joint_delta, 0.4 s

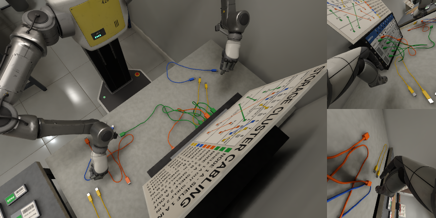R joints 79 65 -122 114 30 -85 91, 589 -461 68, -17 -68 -71, 97 -25 1, 14, tips 15 29 134, 16 72 135, 7 47 80, -11 43 71. L joints 96 86 -131 105 21 19 68, 623 348 192, 14 -21 -97, -66 71 -25, 11, tips 15 -31 134, 16 -70 135, 7 -47 80, -11 -43 71. Torso joints 695. Base. Camera 830 -220 941, -29 24 -93, 65 76 -1

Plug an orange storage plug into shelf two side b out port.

R460536476498355582468501t500499500i500500499m500500500r500500500 L499500501500500499499501t500500500i500500501m500500499r500500499
